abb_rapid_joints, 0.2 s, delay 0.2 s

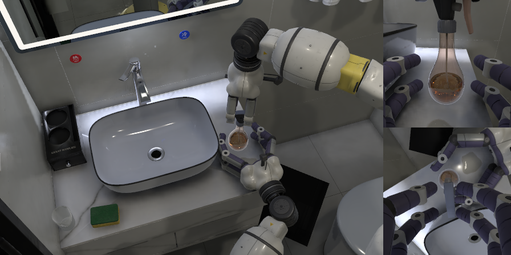R joints 105 6 -108 46 -68 88 70, 911 -108 907, 0 0 -100, -85 53 0, 37, tips 30 -31 234, 29 31 234, -29 31 234, -29 -31 234. L joints 31 -7 -54 80 -55 -60 161, 900 -108 755, 100 2 -9, 2 -100 0, 104, tips 29 65 234, 29 -65 234, -29 -65 234, -29 65 234. Torso joints 514. Camera 144 326 2032, 55 -18 -81, -34 -94 -3
T_ROB_R: MoveAbsJ [104.6,5.7,-108.3,46.4,-68.3,88.0,70.1], vmax, fine, tool0;
T_ROB_R: g_MoveTo 36.7;
T_ROB_R: Set_thumb [29.6,-31.1,234.3];
T_ROB_R: Set_index [29.5,31.3,234.0];
T_ROB_R: Set_middle [-29.5,30.9,234.2];
T_ROB_R: Set_ring [-29.5,-30.9,233.9];
T_ROB_L: MoveAbsJ [30.9,-6.6,-54.0,80.3,-54.9,-60.0,161.4], vmax, fine, tool0;
T_ROB_L: g_MoveTo 104.2;
T_ROB_L: Set_thumb [29.4,64.6,234.4];
T_ROB_L: Set_index [29.5,-65.2,234.5];
T_ROB_L: Set_middle [-29.5,-65.0,234.5];
T_ROB_L: Set_ring [-29.5,65.0,234.2];
Set_torso [513.6];

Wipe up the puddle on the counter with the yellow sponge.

T_ROB_R: MoveAbsJ [107.1,6.4,-107.6,46.5,-67.4,90.6,69.6], vmax, fine, tool0;
T_ROB_R: g_MoveTo 36.8;
T_ROB_R: Set_thumb [29.7,-30.8,234.3];
T_ROB_R: Set_index [29.5,31.1,234.1];
T_ROB_R: Set_middle [-29.5,30.8,234.3];
T_ROB_R: Set_ring [-29.5,-31.0,234.0];
T_ROB_L: MoveAbsJ [27.8,-5.7,-55.4,87.7,-53.8,-64.6,157.2], vmax, fine, tool0;
T_ROB_L: g_MoveTo 104.0;
T_ROB_L: Set_thumb [29.3,64.5,234.1];
T_ROB_L: Set_index [29.5,-64.8,234.1];
T_ROB_L: Set_middle [-29.5,-64.5,234.4];
T_ROB_L: Set_ring [-29.5,64.6,234.2];
